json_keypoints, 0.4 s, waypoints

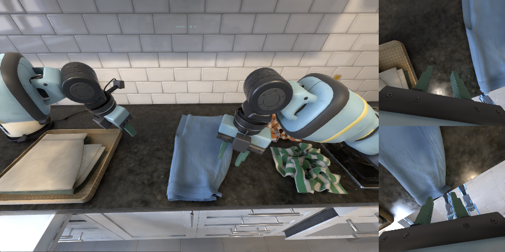R 377 -115 1078, -3 14 -99, -37 -92 -12, 40. L 497 218 1074, 26 -13 -96, -50 -87 -2, 42. Base. Head 0 42. Camera 143 0 1411, 74 0 -67, 0 -100 0
{"right": {"points": [380.5, -131.2, 1197.3, 388.1, -87.4, 1081.9, 365.8, -142.3, 1075.0]}, "left": {"points": [465.4, 234.2, 1189.1, 481.3, 191.5, 1073.8, 512.4, 245.4, 1075.0]}, "base": [0.0, 0.0, 0.000], "head": [0.001, 0.732]}

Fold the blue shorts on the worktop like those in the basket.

{"right": {"points": [371.6, -120.2, 1186.5, 378.6, -83.6, 1068.2, 371.8, -145.8, 1065.2]}, "left": {"points": [450.1, 207.6, 1175.9, 451.0, 164.7, 1059.2, 493.2, 214.5, 1059.4]}, "base": [0.0, -0.1, 0.000]}
